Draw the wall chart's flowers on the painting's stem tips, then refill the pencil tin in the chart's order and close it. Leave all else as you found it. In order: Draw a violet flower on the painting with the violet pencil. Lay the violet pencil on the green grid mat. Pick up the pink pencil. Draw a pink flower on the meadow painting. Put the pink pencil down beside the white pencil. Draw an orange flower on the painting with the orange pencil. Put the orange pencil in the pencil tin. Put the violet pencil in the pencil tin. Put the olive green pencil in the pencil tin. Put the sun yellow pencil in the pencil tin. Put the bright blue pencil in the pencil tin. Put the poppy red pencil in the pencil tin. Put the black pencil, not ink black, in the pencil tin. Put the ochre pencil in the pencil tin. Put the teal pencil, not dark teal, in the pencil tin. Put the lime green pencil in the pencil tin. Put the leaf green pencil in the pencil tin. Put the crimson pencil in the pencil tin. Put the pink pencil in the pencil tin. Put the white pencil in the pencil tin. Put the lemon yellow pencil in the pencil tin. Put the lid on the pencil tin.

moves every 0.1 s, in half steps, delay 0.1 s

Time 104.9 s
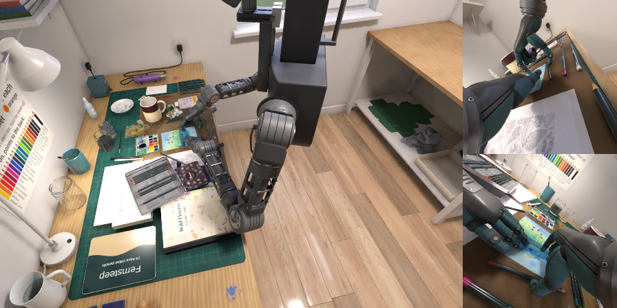C548 R438720496488599498404488474044t513508620i515588622m506544574r490540566e542688555 L446732465485596522555527421021t555396575i524366608m505354609r485365607e505697353

Rt501498501
Rt501498501
hold
R502500498t501502498i500496494
R502492498t502510491i501488486
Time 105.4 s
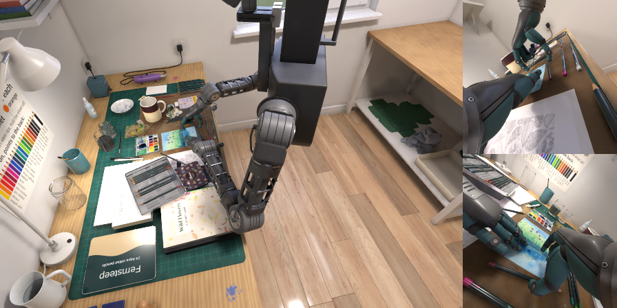C548 R439719496488599498404488474045t514505621i515588622m506544574r490540566e542687555 L446732465485596522555527421021t555396575i524366608m505354609r485365607e505697353

R502482500t502512486i501488487
R510474511501502496500t501510488i501490492
R521472519502502490500t501508493i501491498
R531476528502502486500t501509498i502488500
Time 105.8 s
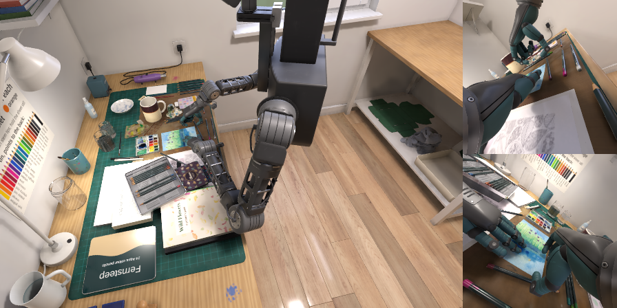C548 R440715498490600498404490475025t516519607i517573608m506544574r490540566e542686557 L446732465485596522555527421021t555396575i524366608m505354609r485365607e505697353

R538484535503504483500t501510500i501493501
R542492538503504481500i501495500
R543498540503504479500t500506500i500497500
R540506538505506481500t499495499i500497499m500500499
